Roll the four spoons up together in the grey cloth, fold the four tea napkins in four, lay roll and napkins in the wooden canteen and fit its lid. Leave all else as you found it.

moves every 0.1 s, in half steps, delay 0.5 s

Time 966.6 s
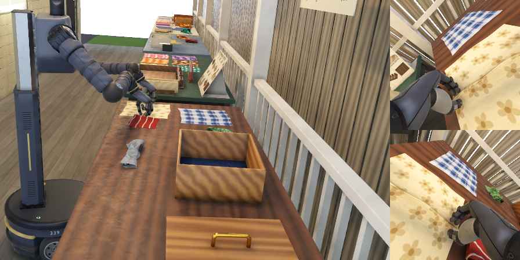C519 R444667777499600501600501501015t515531624i524561625m506560625r490540566l479540560e417619696 L444667837499600500400499499012t515469624i524441625m507442625r490459566l479460559e348628872

R504508499t500506499i500495500m500495500 Lt500494500i500505499m500505500
Rt500506499i500495499m500495500 Lt501494498i499503499m499502499
Rt500502500i500494499m500495500 Lt501486496i498506498m499506497r500500498l500500499
R502508499t501508498i499496499m499497499r500500499 Lt502479492i497510496m498510495r500500497l501500497
Rt501515495i498493498m499494497r500500497l500500498 Lt503477492i497511496
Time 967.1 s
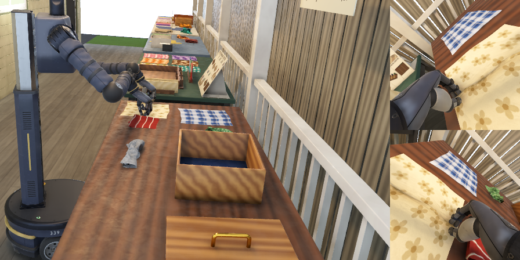C519 R444667778499600501600501501003t515536625i524555625m506554625r490540566l479540560e417619696 L444667837499600500400499499001t515464625i524448626m507449625r490459566l479460559e348628872

R500508500t502522492i496490496m499491495 Lm499510495r500500497
Rt502523492r500500497l501500497 Lr500500497l500500498
Rr500500497 L500510500l500500498
R500506500r500500497l501500498 Lt502477492r500500497l500500498
Rr500500497l500500498 L500508500l500499498
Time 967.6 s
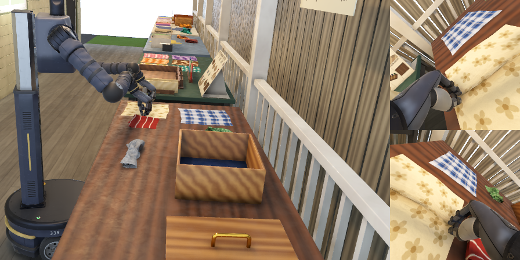C519 R445667777499600501600501501000t515536626i525551626m507550626r490540566l479540560e417619696 L444667837499600500400499499000t514465625i524450626m506451626r490459564l479460558e348628872

Rm497490495r500500497l500500498 Lr500499497l500499498
Rl500500498 L500510500l500499498
Rr500501497l500501498 Lr500499498l500499498
Rl500501498
Rr500501498l500501498 Lr499499499l500499499
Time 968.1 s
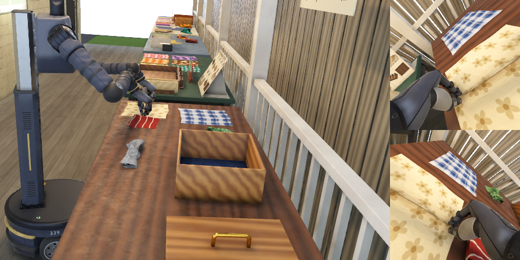C519 R445667777499600500600501501000t515536626i524550626m508551626r490540562l479540556e417619696 L444667838499600500400499499000t515465625i524451625m508451626r490460560l479460554e348628872

R500508497r500501498
Rr500501499l500501499 Lr500499499
Rl500501499 L500508500r500499499
Rr500502499
L500510500
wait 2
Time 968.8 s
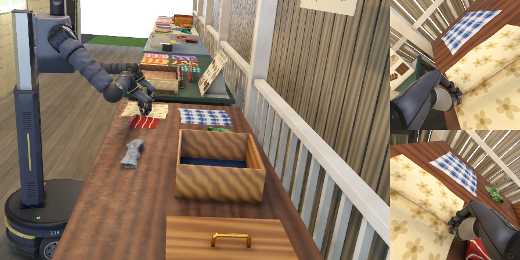C519 R445667778500600501600500501000t515537625i524551626m506551626r490541557l478541552e417619696 L444667838499600500400499499000t515465625i524451625m508451626r490458556l478458551e348628872

R502502499 L500502500
R500494497498500501500 L498494501
R502484499 L500484500
R502474499 L500474500
R499466498 L498466501
R500462497 L500460500
R504458499 L503456500
R507454500 L506452501
R510450500e518476504 L508452501502502499500
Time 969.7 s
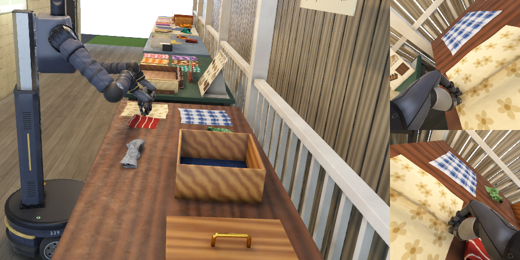C519 R445666777499600500600501501000t515537625i524550626m506551626r490543556l478542551e418619696 L444666837499600500400499499000t515465625i524451625m508451626r490457556l478458551e349628873

R512450499 L513450501
R516452498 L517452500500500500500
R520454500 L520452500
R523454501497500500500 L523454501
R526456501 L524456500
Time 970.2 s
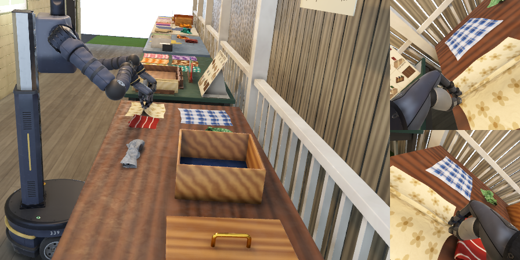C519 R446655777499600500600501501000t515537625i524550626m506551626r490543556l478542551e420616696 L445655838499600500400499499000t515465625i524451625m508451626r490457556l478458551e351625874

R532460499 L530460501
R536466499 L537466500
R543474499 L544474500
R547482501 L547482501
R547490501e510482500 L547490501
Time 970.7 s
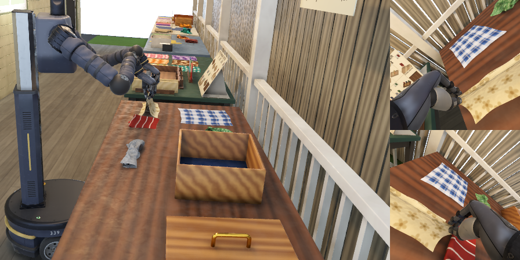C519 R450641777499600499600501501000t515537625i524550626m506551626r490543556l478542551e425609698 L450641838499600500400499499000t515465625i524451625m508451626r490457556l478458551e359620874

R546498502e509484499 L544496500
R542500500 L540500501
R534502500 L536502502
R530500501 L530500501500500497500
R523500501 L523502501
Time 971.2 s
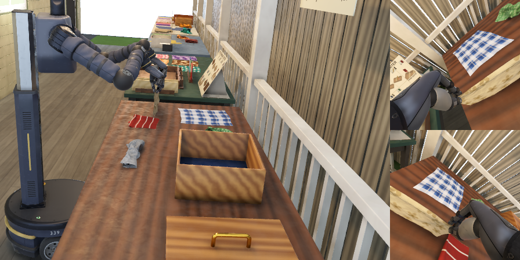C519 R461633777499600499600501501000t515537625i524550626m506551626r490543556l478542551e428604699 L460633838499600500400499499000t515464625i524451625m508451626r490457556l478458551e370614871

R517500500 L517500500
R512502499 L513500501
R506500501 L506500501
hold
R500500500
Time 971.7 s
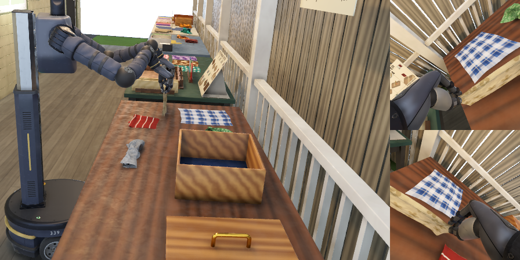C519 R472632777499600499600501501000t515537625i524550626m506551626r490543556l478542551e430601700 L471632838499600500400499499000t515464625i524451625m508451626r490457556l478458551e377611866

hold
hold
hold
hold
hold
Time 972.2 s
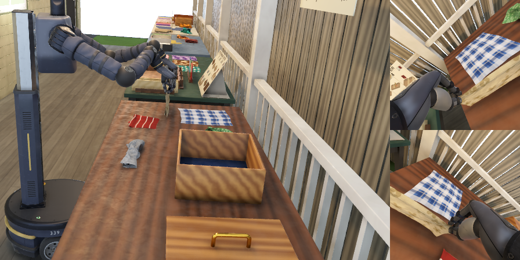C519 R475632778499600499600501501000t515537625i524550626m506551626r490543556l478542551e430601701 L474632838500600500400500499000t515465625i524451625m508451626r490457556l478458551e379610865

hold
hold
hold
hold
hold
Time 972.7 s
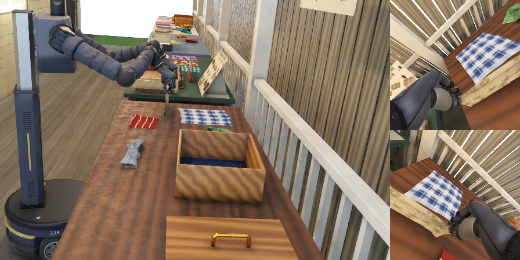C519 R475633778499600499600501501000t515537625i524550626m506551626r490543556l478542551e430601701 L474633838500600500400500499000t515465625i524451625m508451626r490457556l478458551e379610865

hold
hold
hold
hold
R499500498502500499500
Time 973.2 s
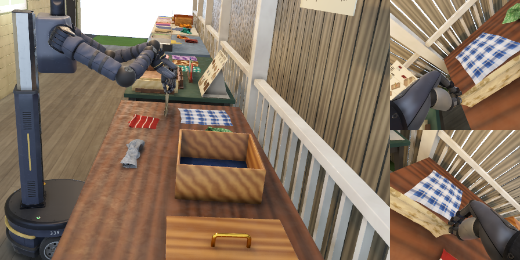C519 R475633778499600499600501501000t515537625i524550626m506551626r490543556l478542551e430601701 L474633838500600500400500499000t515465625i524451625m508451626r490457556l478458551e379610865

R494506499502500496500 L496506501500500497500
R489512498501498494500 L491512501498500494500
R484514499500498490500 L486516500499500491500
R477516499501500487500 L480516502500498490500
R469518498501500487500 L471516501501498487500
R464516498502500486500 L463516500500500486500
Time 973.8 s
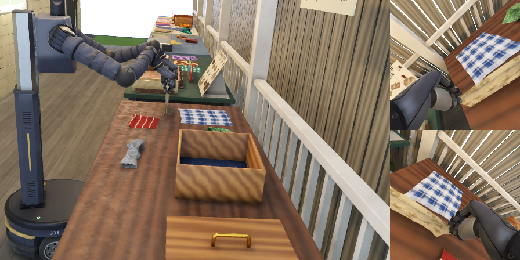C519 R475633777500600500600500501000t515537625i524550626m506551626r490543556l478542551e430601701 L474633838500600500400500499000t515465625i524451625m508451626r490457556l478458551e379610865

R457514499501500484500 L458516500501500484500
R453514499498500484500 L456516500501500484500e441524525
R454516498500502486500 L453516499500500486500
R456518500501502487500e490514497 L454518501500500486500
R457522499501500487500 L457522499501500487500
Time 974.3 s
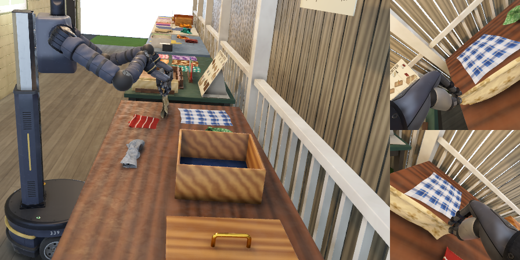C519 R469637777511599501599489502000t515537625i524550626m506551626r490543556l478542551e427605698 L469637838510599500401510499000t515465625i524451625m508451626r490457556l478458551e371616868

R459524498501500487500 L458524500499500488500
R459526498499500488500 L460524499500502490500
R460528499499500491500 L460526499500502490500
R461530501500500493500 L461528501500500490500
R463528500499500491500 L463530500501500492500
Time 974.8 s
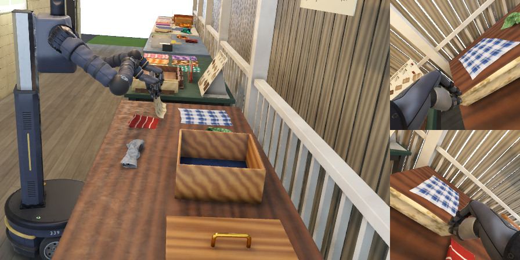C519 R457642777525597501597475501000t515537625i524550626m506551626r490543556l478542551e424610696 L457642838525597500403525498000t515465625i524451625m508451626r490457556l478458551e354624873

R463528500500500490500 L463530500500500493500
R462530498501500492500e486518505 L463528500499500491500
R463528500501500492500 L463528500500500490500
R463528500499500491500 L463528500501500492500
R463528500499500491500 L461530501501500492500
